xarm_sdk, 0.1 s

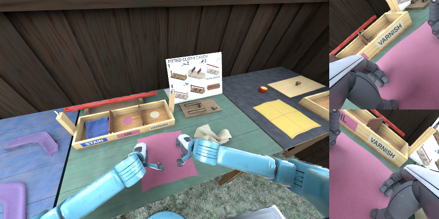R 396 -137 815, 1 10 -99, 100 6 1, 39, tips 15 21 124, 21 74 125, 4 74 125. L 386 35 815, 1 -10 -99, -100 -6 -1, 39, tips 15 -20 124, 21 -73 125, 4 -75 125. Base. Head -10 45. Camera 145 -14 1374, 69 -12 -71, -17 -99 0
right.set_servo_cartesian([396.2, -137.0, 815.3, 179.4, -5.8, 93.4])
right.set_gripper_position(343)
right.move_thumb(15.1, 20.6, 124.3)
right.move_index(20.9, 74.2, 125.1)
right.move_middle(4.4, 74.4, 124.7)
left.set_servo_cartesian([386.4, 34.7, 815.3, -179.6, -5.9, -86.9])
left.set_gripper_position(347)
left.move_thumb(15.3, -19.7, 124.0)
left.move_index(21.4, -73.1, 125.3)
left.move_middle(4.2, -74.8, 124.8)
base.move(0.0, 0.0, 0.0)
head.move(-9.8, 45.2)

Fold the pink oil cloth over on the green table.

right.set_servo_cartesian([395.0, -137.4, 812.4, 179.9, -5.8, 93.4])
right.set_gripper_position(285)
right.move_thumb(15.1, 24.5, 124.2)
right.move_index(20.9, 70.3, 125.1)
right.move_middle(4.4, 70.5, 125.2)
left.set_servo_cartesian([385.1, 35.0, 812.2, -180.2, -5.8, -86.8])
left.set_gripper_position(287)
left.move_thumb(15.3, -23.1, 124.0)
left.move_index(21.4, -68.2, 125.3)
left.move_middle(4.1, -70.9, 124.8)
head.move(-9.7, 45.3)
